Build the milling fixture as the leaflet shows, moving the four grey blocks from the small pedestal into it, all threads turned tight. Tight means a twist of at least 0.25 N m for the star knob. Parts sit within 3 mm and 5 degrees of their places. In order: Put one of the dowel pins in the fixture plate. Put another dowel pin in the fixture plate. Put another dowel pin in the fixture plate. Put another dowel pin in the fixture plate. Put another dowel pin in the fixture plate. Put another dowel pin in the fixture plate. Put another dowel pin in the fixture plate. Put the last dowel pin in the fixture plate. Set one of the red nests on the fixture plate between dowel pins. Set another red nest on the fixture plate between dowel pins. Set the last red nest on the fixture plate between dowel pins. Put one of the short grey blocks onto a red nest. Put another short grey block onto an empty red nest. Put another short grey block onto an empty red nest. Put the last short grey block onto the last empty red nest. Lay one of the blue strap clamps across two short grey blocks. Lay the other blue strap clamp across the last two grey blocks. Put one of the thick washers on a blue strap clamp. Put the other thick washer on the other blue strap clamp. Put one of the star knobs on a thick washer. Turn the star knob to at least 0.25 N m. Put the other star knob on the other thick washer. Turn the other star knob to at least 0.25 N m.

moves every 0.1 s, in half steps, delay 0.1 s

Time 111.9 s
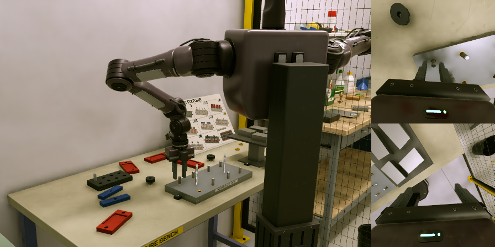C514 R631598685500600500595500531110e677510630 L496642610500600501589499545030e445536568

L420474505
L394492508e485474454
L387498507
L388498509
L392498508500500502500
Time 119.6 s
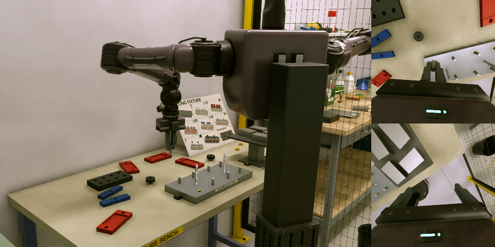C514 R631598685500600500595500531110e677510630 L487620619500600500589500546010e443524566

hold
hold
B497498500
B487493500
B473486500
B461479499
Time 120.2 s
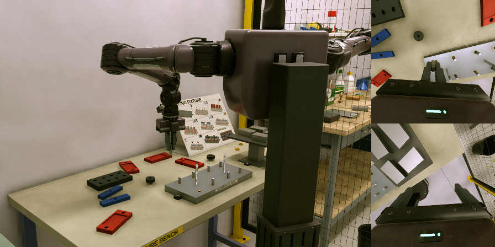C514 R634598682500600499595500532110e682510625 L490621616501600499589500546010e448524561

B454475499
B451474499
B453475499
B459478499
B470483500
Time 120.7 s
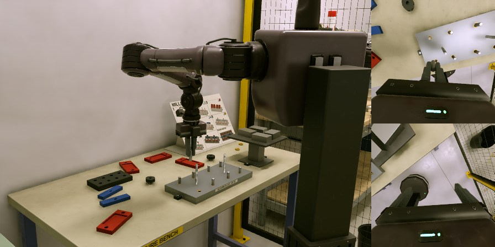C514 R658598660499600500595501531110e702510606 L513620594499600500589500545010e469524543

B484491500
hold
hold
hold
hold
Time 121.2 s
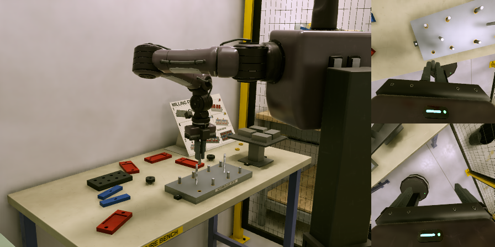C514 R659598658500600500595500531110e705509603 L515621593500600499589500546010e472524540

hold
hold
hold
hold
hold
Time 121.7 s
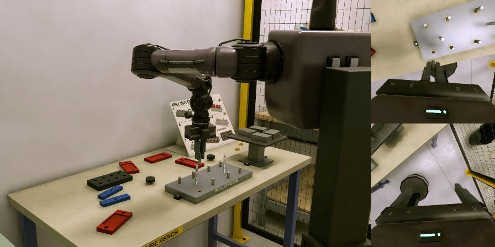C514 R661598657500600500595500531110e706510602 L516620592500600500589500545010e472524540

hold
L499512496
L503528493
L503548495
L501562496
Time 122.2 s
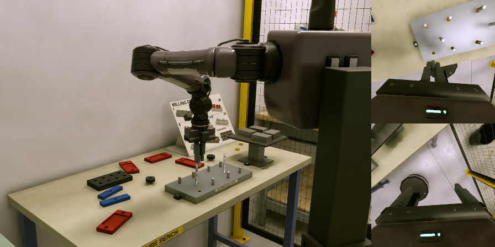C514 R660598657500600500595500531110e706510602 L516625592500600500589500545010e473527541

L499568496
L502568498
L501558496e510520519
L501542496
L502526498
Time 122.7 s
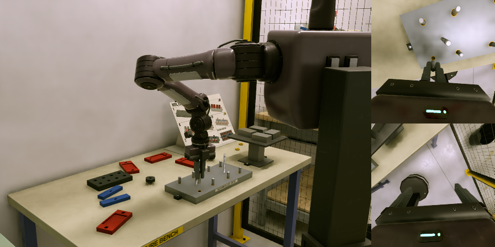C514 R660598658500600500595500531110e706509602 L516643592500600500589500545010e475533545

L501516496
L500506498
hold
hold
hold
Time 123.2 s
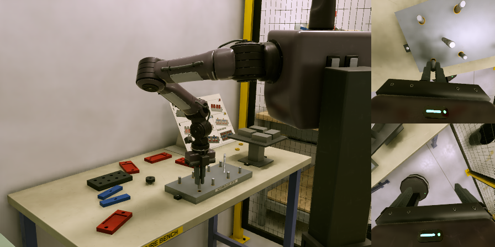C514 R660598657500600500595500531110e706509602 L516646591500600500589500545010e475534545

L501500496502500500500
L501504496
L501508496502500502500
L500510498
L500510498
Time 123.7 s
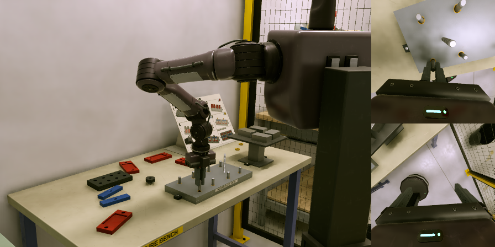C514 R660598657500600500595500531110e706509602 L517647591499600501589500545010e475535545

L500508498
L501508496
L499508496
L500510498
L500510498
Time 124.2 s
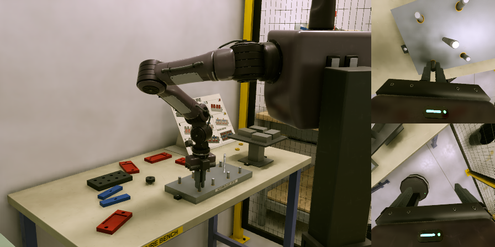C514 R660598657500600500595500531110e706509603 L517650591499600501589500545010e476537546

L500508498
L500508498
L500506498
hold
hold
